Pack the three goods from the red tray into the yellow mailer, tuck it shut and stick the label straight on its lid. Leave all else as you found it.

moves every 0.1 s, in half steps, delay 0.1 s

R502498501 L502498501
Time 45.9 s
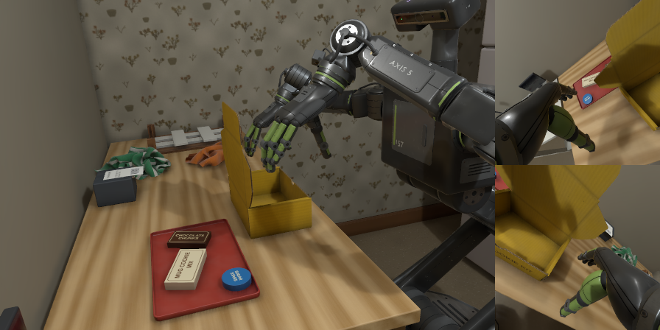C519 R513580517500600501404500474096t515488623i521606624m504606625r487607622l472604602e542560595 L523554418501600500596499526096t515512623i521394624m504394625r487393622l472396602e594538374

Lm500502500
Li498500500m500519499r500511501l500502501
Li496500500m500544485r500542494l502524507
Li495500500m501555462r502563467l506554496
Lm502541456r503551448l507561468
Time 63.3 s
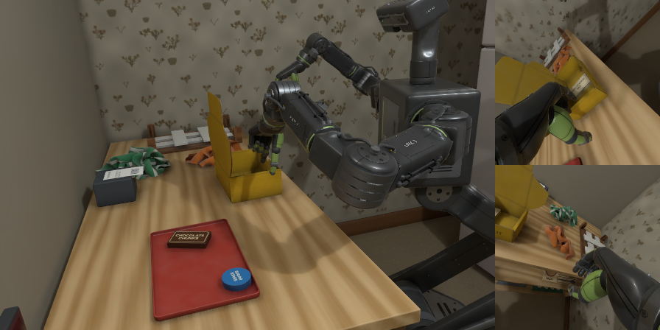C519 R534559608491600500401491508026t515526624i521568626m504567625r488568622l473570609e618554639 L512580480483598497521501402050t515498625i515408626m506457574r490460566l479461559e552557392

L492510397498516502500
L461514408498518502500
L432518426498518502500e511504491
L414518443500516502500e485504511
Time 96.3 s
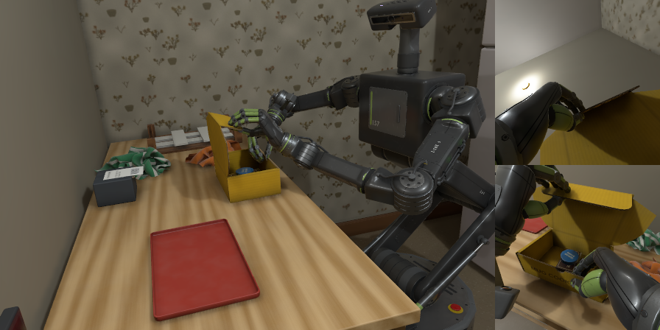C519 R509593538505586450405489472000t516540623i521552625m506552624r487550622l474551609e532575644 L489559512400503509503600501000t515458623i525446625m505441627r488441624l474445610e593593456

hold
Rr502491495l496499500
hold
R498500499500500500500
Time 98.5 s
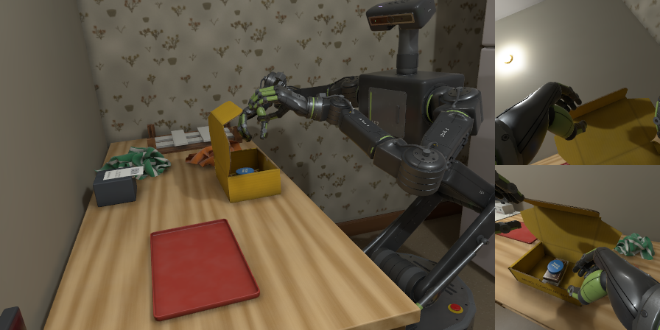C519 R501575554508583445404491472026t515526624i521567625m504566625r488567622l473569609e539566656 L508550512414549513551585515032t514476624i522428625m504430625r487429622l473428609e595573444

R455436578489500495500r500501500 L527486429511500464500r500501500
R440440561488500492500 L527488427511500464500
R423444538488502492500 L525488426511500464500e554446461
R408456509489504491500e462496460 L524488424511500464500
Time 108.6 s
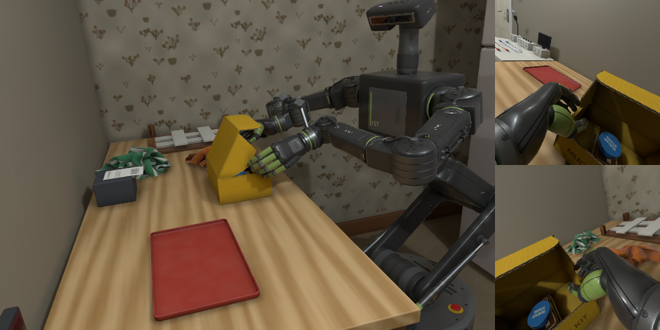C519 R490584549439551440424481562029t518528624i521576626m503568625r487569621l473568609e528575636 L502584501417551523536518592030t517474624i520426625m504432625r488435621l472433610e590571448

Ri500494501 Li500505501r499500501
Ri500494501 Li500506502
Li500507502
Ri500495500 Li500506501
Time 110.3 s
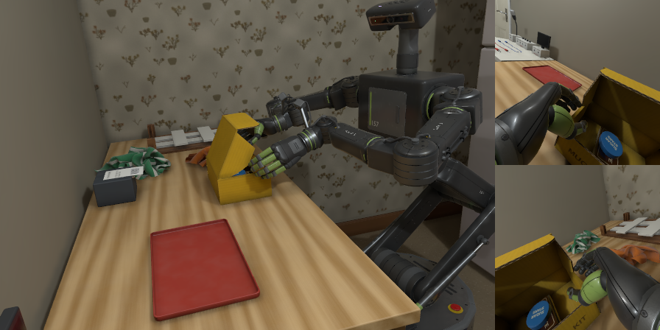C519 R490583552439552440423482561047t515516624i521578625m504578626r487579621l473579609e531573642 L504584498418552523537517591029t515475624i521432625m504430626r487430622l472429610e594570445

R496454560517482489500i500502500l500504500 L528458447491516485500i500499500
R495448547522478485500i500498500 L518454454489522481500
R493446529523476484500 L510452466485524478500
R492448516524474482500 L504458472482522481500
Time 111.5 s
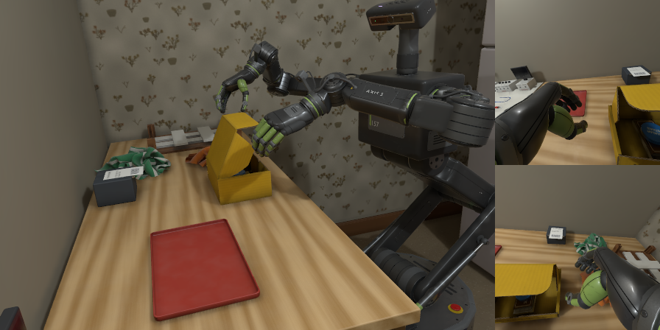C519 R485553560493591459401497510056t515511624i521582625m504582625r487583621l473585609e529547640 L508565477453587518577530556030t515475624i521431625m504430626r487430622l472429610e609546434

R504466436527474489500 L495480478469516489500
R509476417527472492500 L495482478471516490500
R512482402525472495500 L495482478471518490500
R514486395524472497500 L495482478471518490500
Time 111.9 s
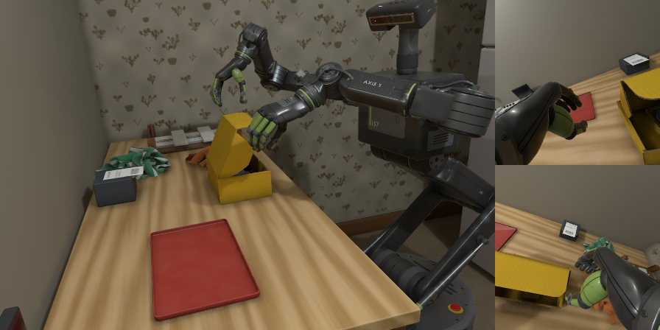C519 R486548548507597476400505492056t515511624i521582625m504582625r487583621l473585609e524540625 L507562473461592505585534541030t515475624i521431625m504430626r487430622l472429610e609542435

R517488398521476497500 L496482481472516491500
R517502413514484500500 L498488489482510495500
R516516432507490500500
R510516463
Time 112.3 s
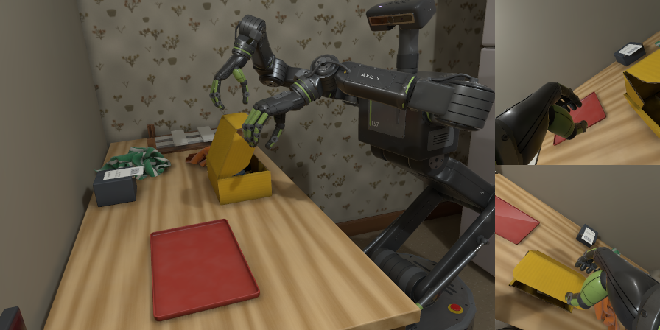C519 R490547526512599494404510476056t515511624i521582625m504582625r487583621l473585609e524534599 L506559468467594492591534524030t515475624i521431625m504430626r487430622l472429610e608539436

L502498504500500500500
hold
L502496501
R502498501
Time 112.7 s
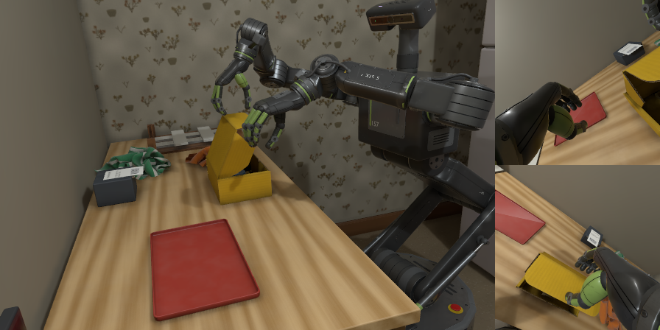C519 R490548523513599494404511475056t515511624i521582625m504582625r487583621l473585609e524534598 L506559468467594492591534524030t515475624i521431625m504430626r487430622l472429610e608539436

R498502499
R482516495
R467530492502502501500e498510492
R482534495
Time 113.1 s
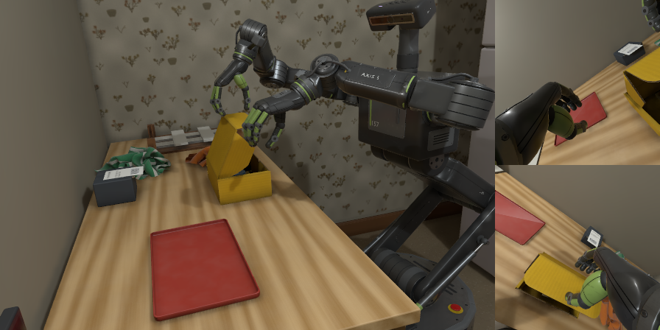C519 R489550522513599494404511475056t515511624i521582625m504582625r487583621l473585609e523535598 L506559468467594492591534524030t515475624i521431625m504430626r487430622l472429610e608539436

R506526502
R517524507499500502500
R517526507
R513528506499500502500
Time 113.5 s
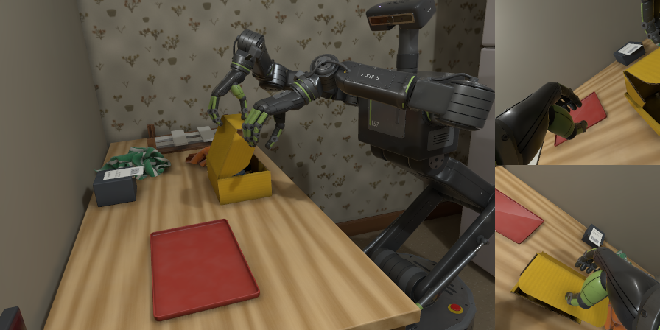C519 R488557521512599494404510476056t515512624i521582625m504582625r487583621l473585609e522538599 L506559468467594492591534524030t515475624i521431625m504430626r487430622l472429610e608539436

R514528504
R514530504499500504500
R514530504497500508500t500500501
R514530504496502517500
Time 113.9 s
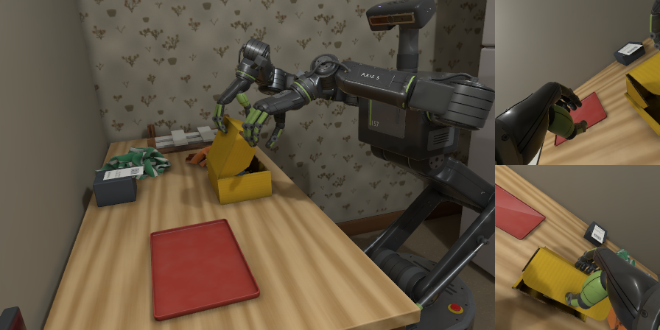C519 R490564522509599494403507475058t515510624i521582625m504583625r487583621l473585609e521543603 L506559468467594492591534524030t515475624i521431625m504430626r487430622l472429610e608539436

R513530506495502523500
R513532506493500524500t501502500i500499500r500497500l500497500
R509532504493500524500t501508499i500496500m500498499r500494500l500495500e498518528
R502532501496500517500
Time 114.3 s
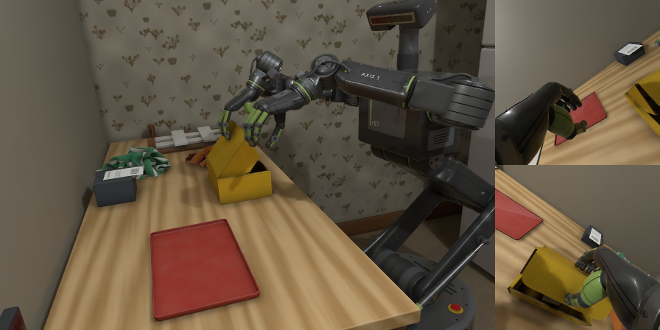C519 R493570523493599489403491476058t515509625i521582625m504583625r487581621l473583609e521547609 L506559468467594492591534524030t515475624i521431625m504430626r487430622l472429610e608539436

R494530498498500511500i500496500m500498500r500499500l500497500
R491532499498500506500t500508500i500496500m500497501l500497500
R491532499498500506500r500499500
R501534503498500511500i500498500m500498500
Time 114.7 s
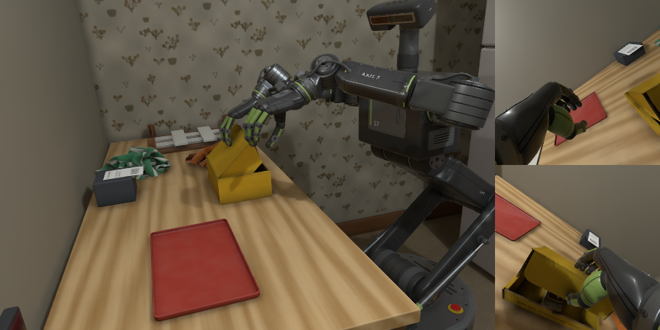C519 R492575523486598487404483476053t515512624i521579625m504581625r487579621l473579609e520550610 L506559468467594492591534524030t515475624i521431625m504430626r487430622l472429610e608539436

R509534504496500514500t500504500
R516534505497500512500t500503500i500501500m500499500
R516536505500502507500t500502500
R509526504t500502500
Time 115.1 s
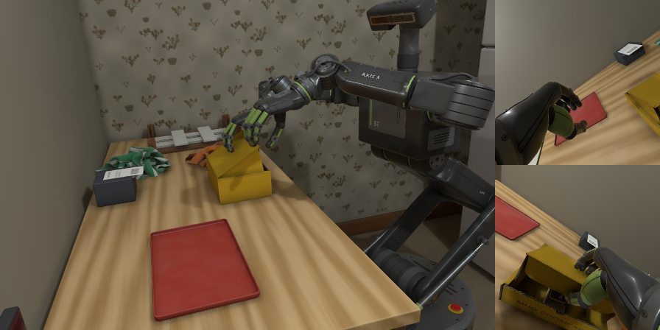C519 R493581523475596485407472476054t515511625i521578625m504582625r487579621l473577609e520554613 L506559468467594492591534524030t515475624i521431625m504430626r487430622l472429610e608539436

Rm500498500r500500501
Rt501504499i500501500
Rt501506499i501500500m500497500
Rt501511499i500497500m500496500r500499500
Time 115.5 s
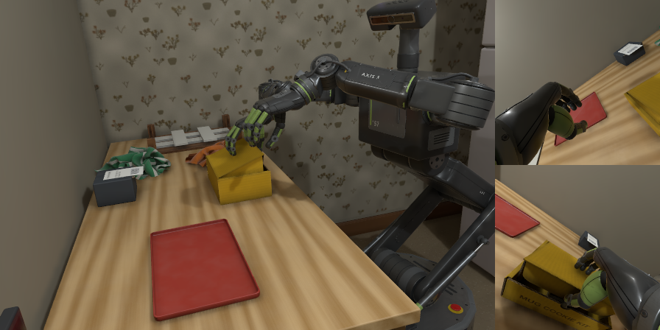C519 R494583523474595485407471477058t514507624i521579625m504583625r487580622l473577609e520555613 L506559468467594492591534524030t515475624i521431625m504430626r487430622l472429610e608539436

Rt501511500i500497500
R505506503501500491500t501508500i500500501m500498500r500501500l500502500
R516508505503500485500t500501501i500506501m500503501r500506500l499509500
R522508507503500481500t500495500i500510500m500506500r500509500l499514499
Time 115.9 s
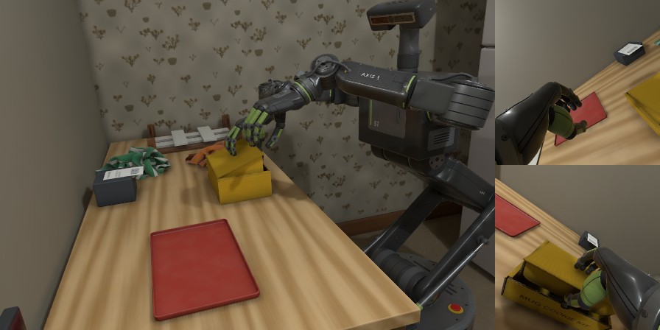C519 R495584523477596485406474477058t515510624i521580626m504585625r487582622l473579609e520555613 L506559468467594492591534524030t515475624i521431625m504430626r487430622l472429610e608539436

R523506508504500479500t500494500i500509499m500504500r500508500l500510499e500494500
R520508506505500477500i500506499r500506500e500492500
R517514504508500474500i500502500m499497500r500502500l501501500
R512522503508500474500l500501500
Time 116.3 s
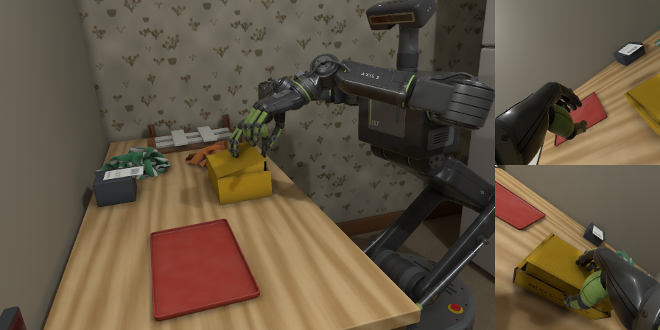C519 R499585525490599489404488476074t515503624i521591625m505595625r487591622l473591608e520554612 L506559468467594492591534524030t515475624i521431625m504430626r487430622l472429610e608539436

R506522502504500479500m499494500l500501500
R503518502503500485500m500494501l500501500
Rm500494501
Rm500493502
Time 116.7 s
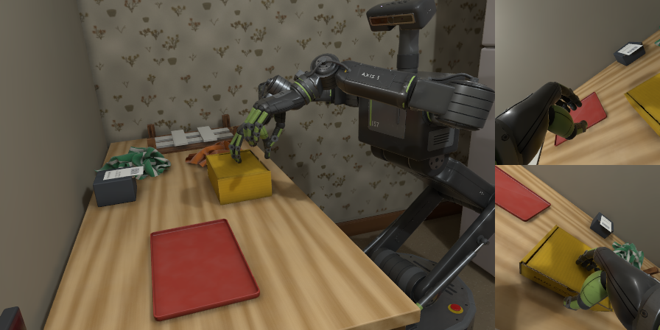C519 R500587525501600491403499476074t515503624i521591625m504594624r487591622l473592608e520554611 L506559468467594492591534524030t515475624i521431625m504430626r487430622l472429610e608539436

hold
Rm500492502
R504498501501500496500m500492502
R502476501501500498500m500491502
R500440500
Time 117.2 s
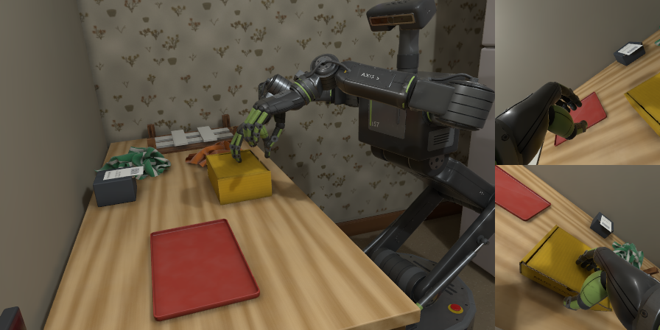C519 R500587525501600492403499476072t515503624i521591625m504588626r487591622l473591608e520554611 L506559468467594492591534524030t515475624i521431625m504430626r487430622l472429610e608539437

R503406499m500502499
R504424501499500502500m500505499
R502466501m500505499
hold
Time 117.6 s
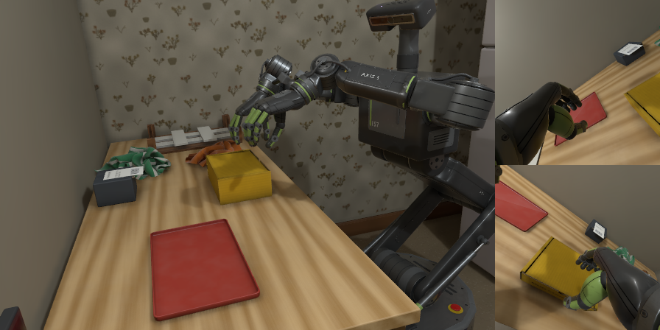C519 R501572525500600491403498476072t515503624i521591625m504588626r487591622l473591608e521547609 L506559468467594492591534524030t515475624i521431625m504430626r487430622l472429610e608539437

hold
hold
hold
R503498502
hold
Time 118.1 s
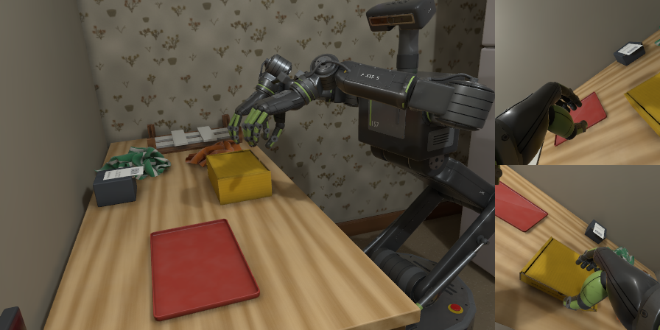C519 R500572525500600491403498476072t515503624i521591625m504590625r487591622l473591608e521547609 L506559468467594492591534524030t515475624i521431625m504430626r487430622l472429610e608539436

hold
R501498503
Ri500501500m500501500
Rt500495500i501506500m500504500r500488498l500497501
Rt500490500i502508501m501510501r501465486l503473501
Rt500487499i502513499m502514500r502453462l506450483
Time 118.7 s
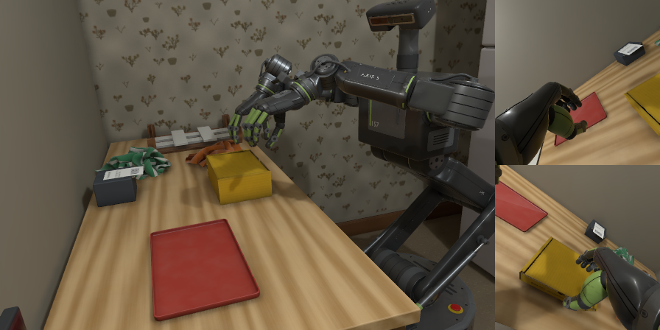C519 R500572525500600491403498476083t515498625i522597626m504594626r488575619l474583611e521547609 L506559468467594492591534524030t515475624i521431625m504430626r487430622l472429610e608539436

Rt500490498m502512499r503464451l506453458
Rm501507499r502485465l501476454
Rr501497485l501498470
Rt500499500
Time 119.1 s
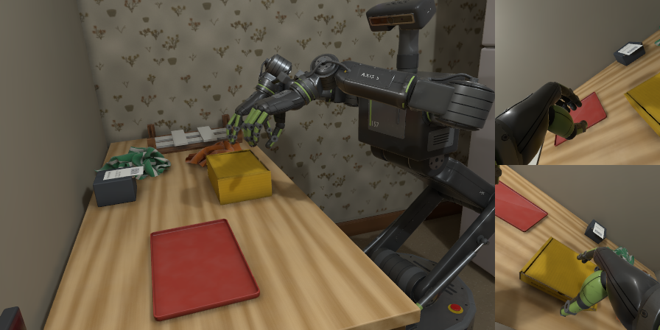C519 R500572525500600491403498476096t515488623i523605625m506606625r490540572l479537567e521547609 L506559468467594492591534524030t515475624i521431625m504430626r487430622l472429610e608539436

Rr500500495l500502496
hold
R481498504498500506500t500517502i501488501m500488500r500501496e501496510 Lt500496500i500509500m500506499r500506500l500505500
R442496505496502521500t500512501
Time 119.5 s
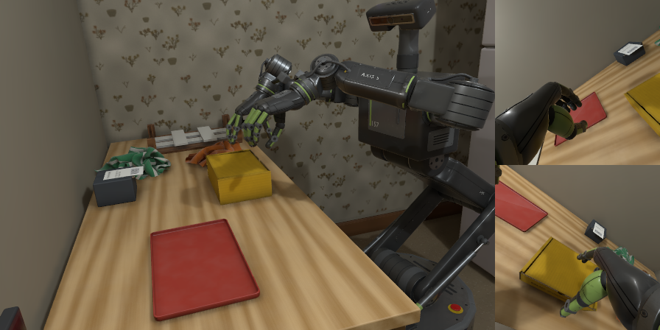C519 R499572525499600491403497476096t515491624i523602625m506604625r490540567l478539560e521547610 L506559468467594492591534524027t515475624i521433625m505431625r487431622l472429610e608539436

R414494508495502533500t500513500i500488500m500488500 Lt500496500i500504500m499505500r500506500l500505500
R402494510495502537500t500510499i500490499m500488500 Lt500496500i500502500m499504500r500505500l500505500
R402494510495502537500t500512500i500489500m500488500 Lm500504500
R402494510495502537500t500513500i500488500m500488500 Lt500496500
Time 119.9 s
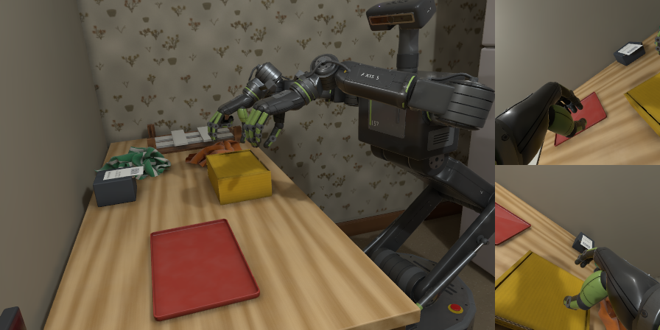C519 R478571526475596488407472478063t515508624i524585625m506586625r490540566l478539560e521549613 L506559468467594492591534524016t515470624i521439625m504438625r487438622l472436610e608539436

R402494510494502539500t500512500i500487500m500488500e501512510 Li500501500m500501500
R404494508494502539500t501500500i500499500m500499500 Lt500490497i500505498m500502499e502494501
R404494508494502539500t501509499i499496499m500495499r500500499l501500499 Lt500497499i500501500m500501500
R402496510494502539500t500502500i500496500m500495500r499500500l501500500 Lt500492498i500504499m500502499
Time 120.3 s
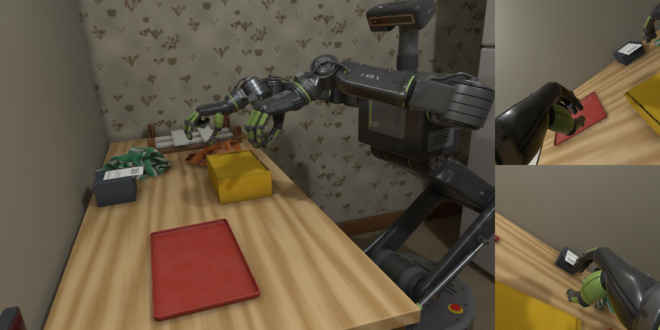C519 R459570527453587485416450480047t515516624i524577625m506579625r490540566l478539560e521551615 L506559468467594492591534524007t516463623i521442624m504440625r487439622l472437610e608539437

R402502507496502536500t500503500i500495500m500495500r500500501 Lt500502501i500498501m500499501
R401506502495502530500t500500501i500500501m501500500r500500501 L502498501t500496499i500502499m500501500
R403520494497502522500t501516497i499493499m500494498r500500498l500500498 Lt499506502i500497501m500499501
R408538487497502515500t500502500i500499500m500498500r500500499l500499500
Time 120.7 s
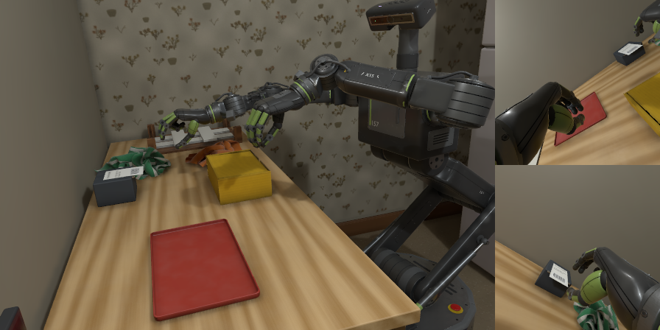C519 R434572528433572483430431483035t515523624i523572625m506573625r490540566l479539560e520559608 L506559468467594492591534524004t515461623i521442624m504441625r487439622l472437610e608538437

R432536486t500508498i500495499m500495499r500500499l500500499e501522441
R468520493t499493501i501503500m500502501r500500501l500500501e502510468
Re501500491
hold
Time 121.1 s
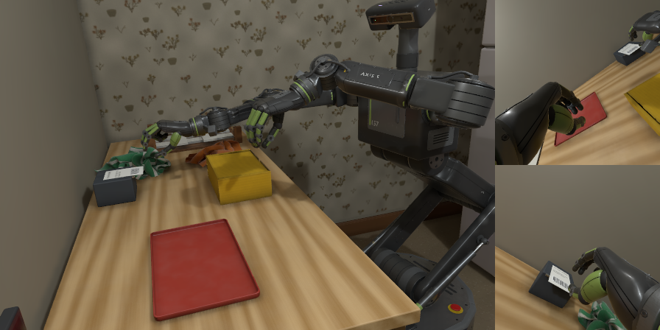C519 R425577526431570483432429483032t515524624i524571625m506572625r490540566l479539560e520561601 L506559468467594492591534524011t515466624i521440625m504440625r487439622l472437610e608538436

hold
hold
hold
R489516495499498502500
R477534492
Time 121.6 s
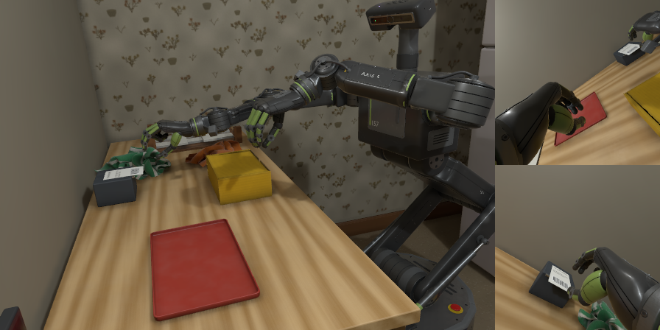C519 R424577525430570483432428484035t515522624i524572625m506572625r490540566l479539560e520562600 L506559468467594492591534524011t515466624i521440625m504440625r487439622l472437610e608538436

R472542491
R474536492
R477530495
R477520495
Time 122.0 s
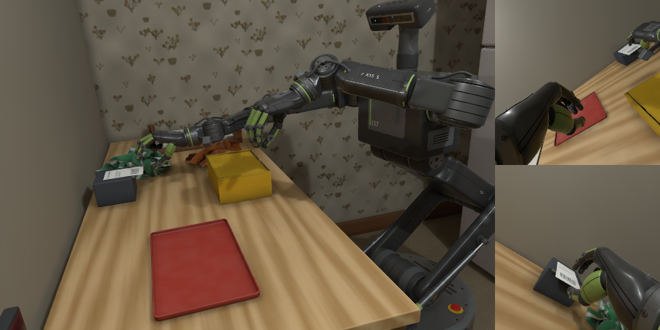C519 R419585523431570482432428483035t515522624i524572625m506572625r490540566l479539560e521566593 L506559468467594492591534524011t515466624i521440625m504440625r487439622l472437610e608538436

R476510493
R479502496
R488496500
hold
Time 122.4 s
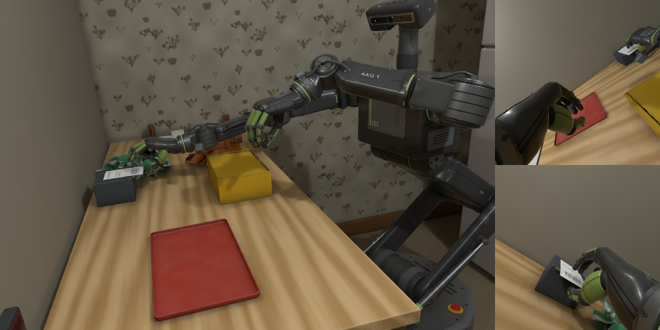C519 R413588522430569482433428483035t515522624i524572625m506572625r490540566l479539560e524566582 L506559468467594492591534524011t515466624i521440625m504440625r487439622l472437610e608538436

hold
hold
hold
hold
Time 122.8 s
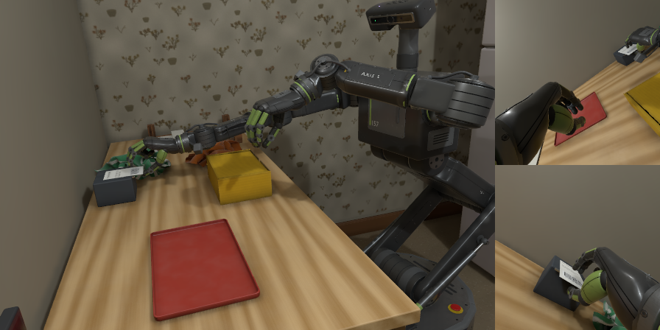C519 R412588522430569482433428483035t515522624i524572625m506572625r490540566l479539560e524566580 L506559468467594492591534524011t515466624i521440625m504440625r487439622l472437610e608538436

Rt500504500i500496500m500496500
hold
Rt500504500i500496500m500496500
Rt500503500i500496500m500496500
Rt500503500i500496500m500496500
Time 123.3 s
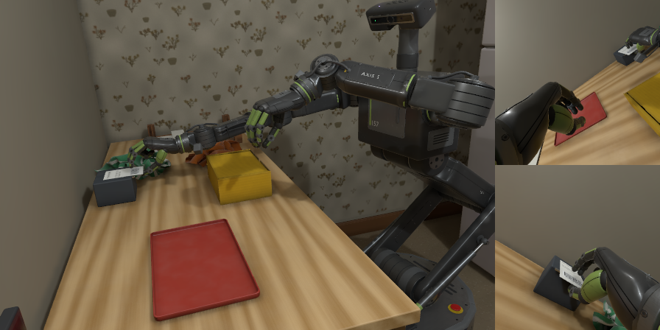C519 R412588522430569482433428483026t515526624i524567625m506568625r490540566l479539560e524566580 L506559468467594492591534524011t515466624i521440625m504440625r487439622l472437610e608538436

Rt500503500i500496500m500496500
Rt500503500i500496500m500496500
Rt500503500i500496500m500496500
Rt500503500i500496500m500496500
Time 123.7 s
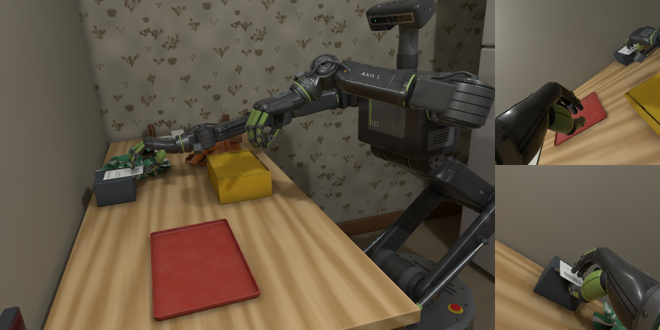C519 R412588522430569482433428483017t515530624i524562625m506562625r490540566l479539560e524566580 L506559468467594492591534524011t515466624i521440625m504440625r487439622l472437610e608538436

Rt500498500i500496500m500496500
Ri500496500m500496500
Ri500496500m500495500
Ri500496500m500495500
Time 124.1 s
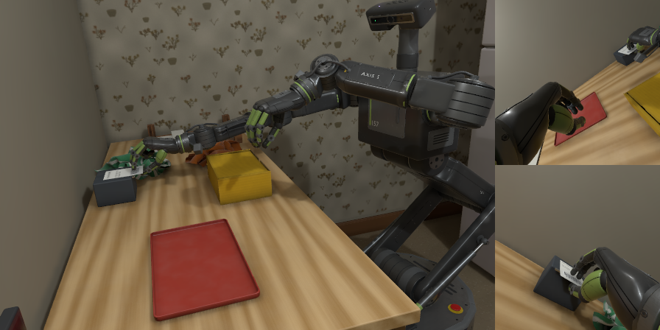C519 R412588522430569482433428483014t515528624i524557625m506557625r490540566l479539560e524566580 L506559468467594492591534524011t515466624i521440625m504440625r487439622l472437610e608538436

Ri500496500m500495500
Ri500495500m500495500
Ri500495500
Rt501506499i499499499m500499499l500500499
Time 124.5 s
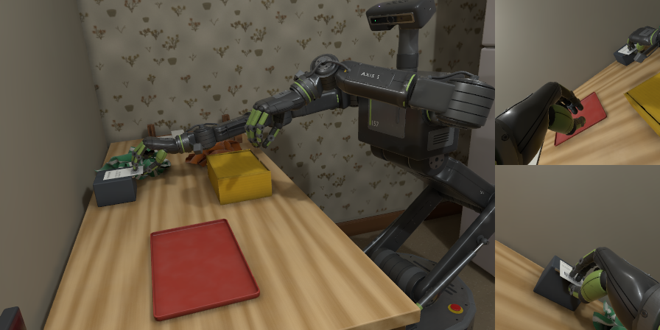C519 R412588522430569482433428483009t515528624i524552625m506552625r490540566l479539560e524566580 L506559468467594492591534524011t515466624i521440625m504440625r487439622l472437610e608538436

Rt501510498i499498498m500498498r500500498l500500498
Ri499499499r500500497l501500497
Rt500507499i499498500m500495498r500500497
Rt500505499i499497499m499494497r500500497l501501497
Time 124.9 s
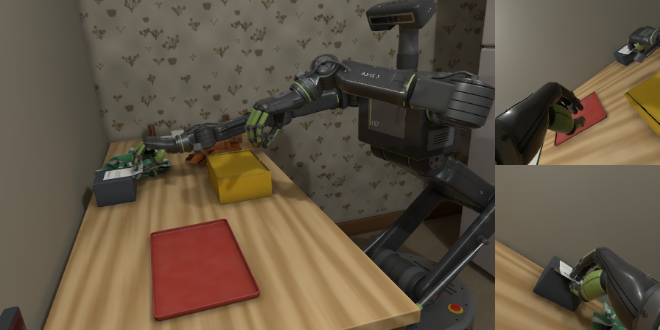C519 R412588522430569482433428483002t516534623i523551625m506553625r490540563l479539557e524566580 L506559468467594492591534524011t515466624i521440625m504440625r487439622l472437610e608538436

Rt500506499i499495499m499492497r500500497
Rt500508498i499495498m499492496r500500497l500500498
R503492502t501509498i499495498m500492496r500500497l500500498
R505480503502500501500t501510497i499495497m500491495l500500498
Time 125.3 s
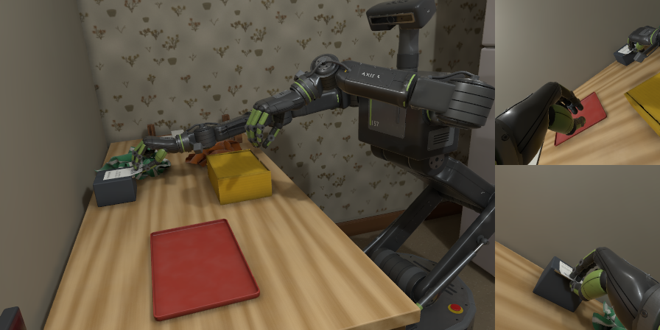C519 R413587522430569482433428483000t515536623i523550625m506551625r490540560l479540554e524566580 L506559468467594492591534524011t515466624i521440625m504440625r487439622l472437610e608538436

R505464503i499494497m499491496r500501498l500501498
R508444503i499494498r500501498l500501498
R514424504499500502500m499494498
R519412508499500504500t501509497m500496498r500501499l500501499e489460538
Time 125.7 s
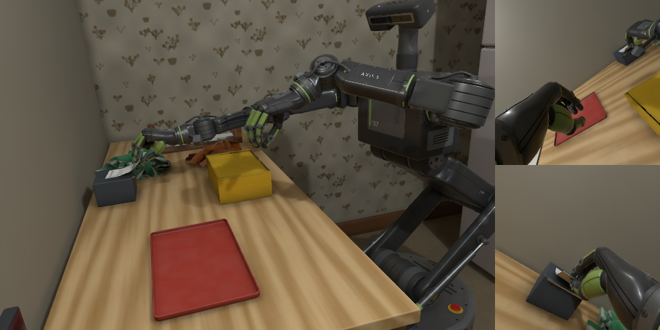C519 R414577522429568482434427483000t515536623i523548624m505547624r490541557l478541552e522562585 L506559468467594492591534524011t515466624i521440625m504440625r487439622l472437610e608538436

R529406507497498508500t501510497l500501499
R546410506498498511500m500496498r499501499
R566432505498500511500
R589464503498500511500e494498568
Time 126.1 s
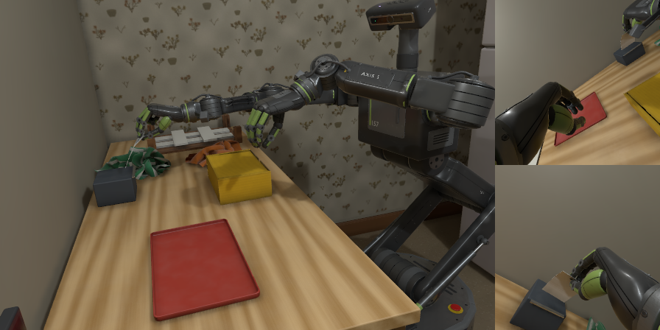C519 R423559523425563481439423484000t515536623i523548624m506547624r490542556l478542551e520555598 L506559468467594492591534524011t515466624i521440625m504440625r487439622l472437610e608538436

R603490501497500508500t500511497i498495498r500502499e497508563
R605504500497500508500e499514552
R606508498497500508500e501514542
R606512498499500509500e502518530 Le497504501
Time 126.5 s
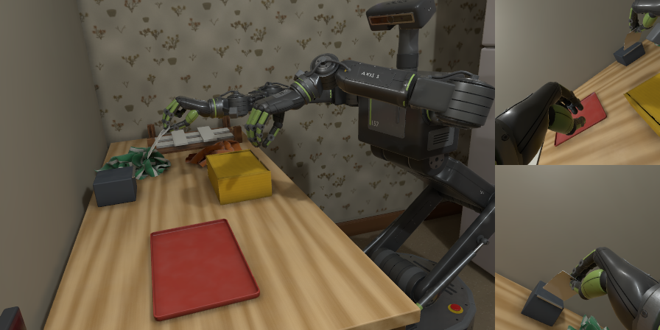C519 R442558523421558480444419485000t515537624i523548624m506547624r490543556l478542551e520557609 L506559468467594492591534524011t515466624i521440625m504440625r487439622l472437610e608538436

R606512498499500509500e502518518
R606510498497500508500e502514516
R605510497497500508500e501512503
R605512497499500509500e501518496
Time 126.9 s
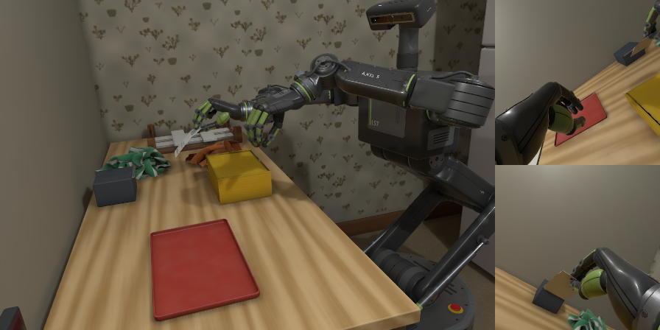C519 R467561523417552479450415487000t515537624i522548624m506548624r490543556l478542551e520561615 L506560468467594492591534524011t515466624i521440625m504440625r487439622l472437610e608539437

R606506498499500509500e500512486
R606510498497502508500e498514477
R583510497498502506500e497512479
R540502498e499506483
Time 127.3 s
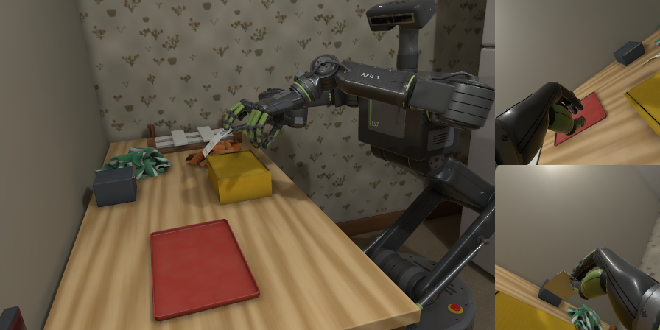C519 R488563523414547478455412488000t515537624i522548624m506548624r490543556l478542551e520563611 L506559468467594492591534524011t515466624i521440625m504440625r487439622l472437610e608538436

R510500499
hold
hold
R507522500500498500500 L476506539502500489500
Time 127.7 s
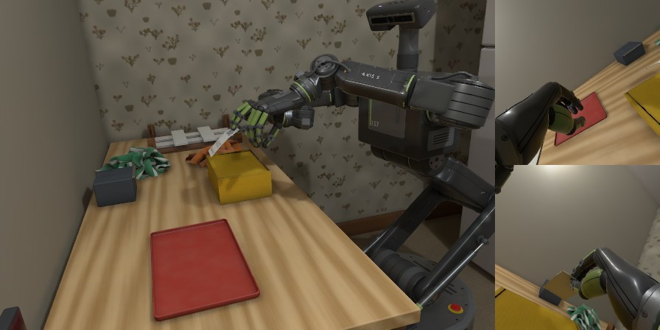C519 R489563523414547479455412488000t515537624i522548624m506548624r490543556l478542551e520564611 L506559468467594492591534524011t515466624i521440625m504440625r487439622l472437610e608538436

R512542500 L452516576507500478500
R511548505498498499500 L439522596509502472500
R513542506 L440520595509502472500e411484585
R518536505 L441520593508500474500e416488595
